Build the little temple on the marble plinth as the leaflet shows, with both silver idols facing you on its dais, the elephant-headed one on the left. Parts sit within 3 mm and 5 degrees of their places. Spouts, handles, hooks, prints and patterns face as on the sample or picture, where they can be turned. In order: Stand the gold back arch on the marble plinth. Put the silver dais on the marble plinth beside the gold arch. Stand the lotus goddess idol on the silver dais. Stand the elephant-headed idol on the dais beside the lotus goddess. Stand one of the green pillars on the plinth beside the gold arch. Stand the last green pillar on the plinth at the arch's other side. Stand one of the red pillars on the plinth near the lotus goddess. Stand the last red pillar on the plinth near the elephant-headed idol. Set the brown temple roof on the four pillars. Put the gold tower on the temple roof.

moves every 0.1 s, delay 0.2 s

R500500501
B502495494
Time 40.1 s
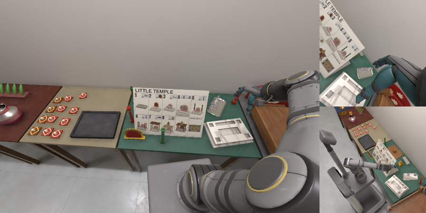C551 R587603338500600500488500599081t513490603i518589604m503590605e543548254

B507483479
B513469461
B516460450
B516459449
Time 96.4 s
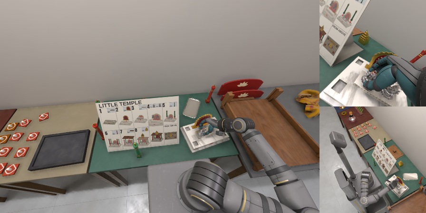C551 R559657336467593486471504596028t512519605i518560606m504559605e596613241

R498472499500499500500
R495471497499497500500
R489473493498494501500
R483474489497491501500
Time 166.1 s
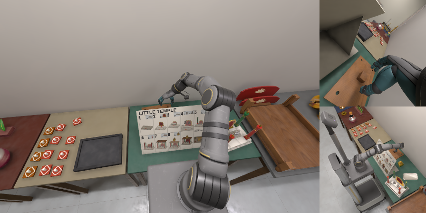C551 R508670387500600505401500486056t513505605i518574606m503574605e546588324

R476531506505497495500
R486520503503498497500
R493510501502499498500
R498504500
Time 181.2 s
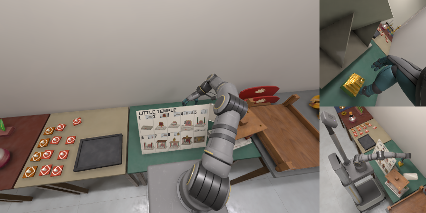C551 R551670385500600500401500486058t513503605i518574606m503574605e564594321

R500527500500500499500t500503500i500496500m500495500
R500533500t500503500i500496500m500495500
R500534500t500504500i500496500m500495500
R500528500t500504500i500495500m500495500
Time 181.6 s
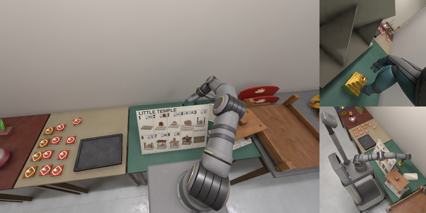C551 R551676385500600500401500486049t513507605i518569606m503568605e564598322

R500521500t500504500i500495500m500495500
R500512500t500504500i500494500m500495500
Rt500504500i500494500m500495500
Rt500505500i500494500m501500500
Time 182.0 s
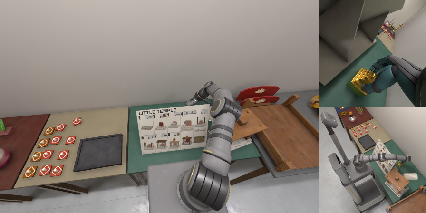C551 R551685385500600500401500486038t513512605i518564606m503562605e564603323

Rt500502500m500501500
Rt500506499i500496499m500498499
Rt501513498i500492498m500495499
Rt501517496i500489496m500493498
R500498500
R500496500t501518496i499488497m500493498
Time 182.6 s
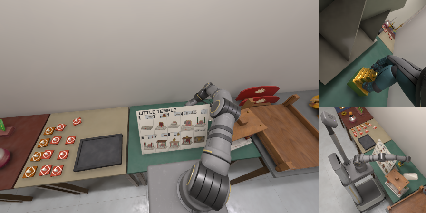C551 R551686385500600500401500486032t513515605i518559606m503560605e564604323

R500493500
R500490500
R500488500
R500490500
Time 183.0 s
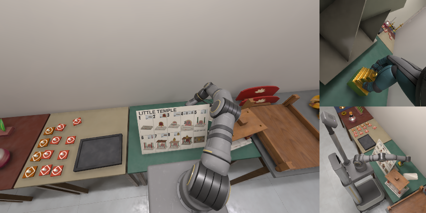C551 R551684385500600500401500486031t513515604i517559605m503559605e564603323

R500493500
hold
hold
hold
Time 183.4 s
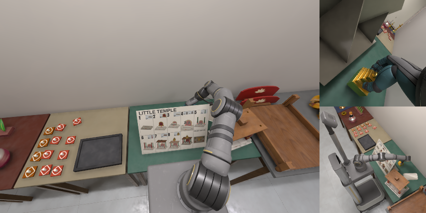C551 R551682385500600500401500486031t513515604i517559605m503559605e564601323

R502495500500501500500
R505488499500503500500e500490498
R513478496499507501500e504481492
R521468494499512501500
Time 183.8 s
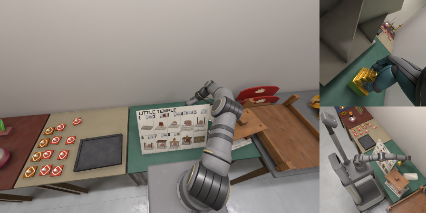C551 R552680385500600500401500487031t513515604i517559605m503559605e564600322

R530460491499517501500
R535455489499521502500
R538453486499523502500
R540453485499524502500
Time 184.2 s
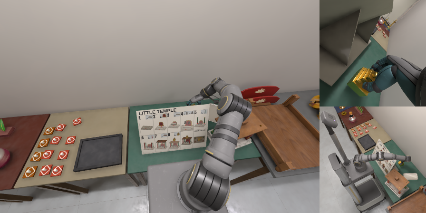C551 R560669383499600499400499503031t513515604i517559605m503559605e568590317

R540454483499524501500
R539454481500524500500
R537454479500523500500
R535452477500523500500
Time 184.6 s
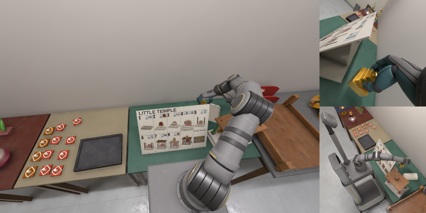C551 R572654378497600499404498529031t513515604i517559605m503559605e571578307

R534452477500524500500
R533452477500524500500
R533455476500524499500
R533459474500524499500
